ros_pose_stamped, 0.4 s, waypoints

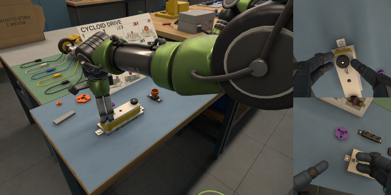R 391 -317 131, 45 -13 -88, 21 -95 25, 49, tips 0 -34 131, 12 33 132, -12 33 132. L 527 143 64, -5 3 -100, 86 -51 -6, 34, tips 0 26 145, 12 -25 147, -12 -25 146. Base. Camera 151 449 449, 47 -68 -56, -83 -56 0
right_pose: {position: {x: 0.3914, y: -0.3167, z: 0.1314}, orientation: {x: 0.961, y: 0.132, z: 0.220, w: 0.100}}
right_gripper: {position: 0.0493}
right_thumb: {thumb_x: 0.0000, thumb_y: -0.0337, thumb_z: 0.1306}
right_index: {index_x: 0.0115, index_y: 0.0327, index_z: 0.1319}
right_middle: {middle_x: -0.0115, middle_y: 0.0327, middle_z: 0.1318}
left_pose: {position: {x: 0.5269, y: 0.1430, z: 0.0643}, orientation: {x: -0.870, y: -0.493, z: 0.017, w: 0.026}}
left_gripper: {position: 0.0337}
left_thumb: {thumb_x: 0.0000, thumb_y: 0.0260, thumb_z: 0.1453}
left_index: {index_x: 0.0115, index_y: -0.0247, index_z: 0.1468}
left_middle: {middle_x: -0.0115, middle_y: -0.0248, middle_z: 0.1464}
base: {forward: 0.0000, left: 0.0000, turn_left: 0.000}

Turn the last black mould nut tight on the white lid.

right_pose: {position: {x: 0.3916, y: -0.3168, z: 0.1312}, orientation: {x: 0.961, y: 0.132, z: 0.220, w: 0.100}}
right_gripper: {position: 0.0494}
right_thumb: {thumb_x: 0.0000, thumb_y: -0.0334, thumb_z: 0.1303}
right_index: {index_x: 0.0115, index_y: 0.0334, index_z: 0.1319}
right_middle: {middle_x: -0.0115, middle_y: 0.0334, middle_z: 0.1319}
left_pose: {position: {x: 0.5282, y: 0.1411, z: 0.0630}, orientation: {x: -0.817, y: -0.576, z: 0.012, w: 0.018}}
left_gripper: {position: 0.0339}
left_thumb: {thumb_x: 0.0000, thumb_y: 0.0265, thumb_z: 0.1453}
left_middle: {middle_x: -0.0115, middle_y: -0.0241, middle_z: 0.1463}
